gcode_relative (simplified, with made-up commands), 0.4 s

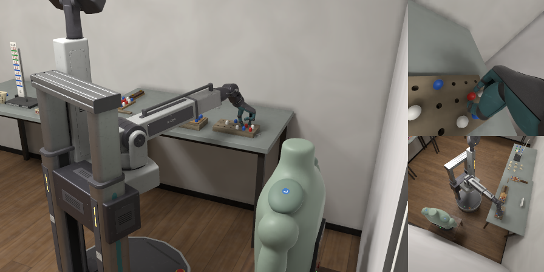R 772 -72 830, 0 0 -100, 91 -42 0, 11, tips 15 27 122, 15 69 123, 6 37 87, -9 31 78, -19 32 70. Base. Camera -931 -1347 1673, 67 62 -40, 69 -73 2

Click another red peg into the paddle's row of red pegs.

G91 G1 X1.0 Y0.2 Z-3.1 A0.0 B0.0 C0.0 S9.4
M100 (thumb) -0.1 2.1 0.0
